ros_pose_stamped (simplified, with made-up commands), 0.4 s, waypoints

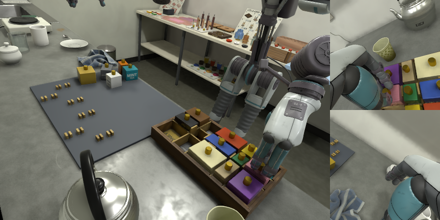R 591 -572 1163, 0 0 -100, 100 0 0, 119, tips 21 -14 152, 30 130 154, 6 130 155. L 614 395 988, 2 2 -100, -94 -35 -2, 7, tips 21 -42 153, 34 -69 154, 9 -70 155. Base. Camera 1030 478 1339, -57 -59 -56, -76 64 10
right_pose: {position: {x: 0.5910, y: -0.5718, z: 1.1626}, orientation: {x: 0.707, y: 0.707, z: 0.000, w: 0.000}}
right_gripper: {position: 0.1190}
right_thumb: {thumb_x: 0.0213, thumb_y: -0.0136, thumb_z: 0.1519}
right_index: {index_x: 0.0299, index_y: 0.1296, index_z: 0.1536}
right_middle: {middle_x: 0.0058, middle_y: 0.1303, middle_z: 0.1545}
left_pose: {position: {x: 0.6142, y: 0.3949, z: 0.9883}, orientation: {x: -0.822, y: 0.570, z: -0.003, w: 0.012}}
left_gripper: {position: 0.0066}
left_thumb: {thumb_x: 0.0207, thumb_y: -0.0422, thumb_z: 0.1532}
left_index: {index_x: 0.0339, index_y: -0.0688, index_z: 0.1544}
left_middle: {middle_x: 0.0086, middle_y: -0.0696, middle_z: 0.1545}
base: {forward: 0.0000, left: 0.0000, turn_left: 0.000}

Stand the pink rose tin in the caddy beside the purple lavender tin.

right_pose: {position: {x: 0.5909, y: -0.5719, z: 1.1627}, orientation: {x: 0.707, y: 0.707, z: 0.000, w: 0.000}}
right_thumb: {thumb_x: 0.0212, thumb_y: -0.0135, thumb_z: 0.1519}
left_pose: {position: {x: 0.6136, y: 0.3949, z: 0.9785}, orientation: {x: -0.822, y: 0.570, z: -0.007, w: 0.014}}
left_gripper: {position: 0.0000}
left_thumb: {thumb_x: 0.0217, thumb_y: -0.0496, thumb_z: 0.1521}
left_index: {index_x: 0.0329, index_y: -0.0650, index_z: 0.1535}
left_middle: {middle_x: 0.0092, middle_y: -0.0667, middle_z: 0.1532}
base: {forward: 0.0000, left: -0.0001, turn_left: 0.000}
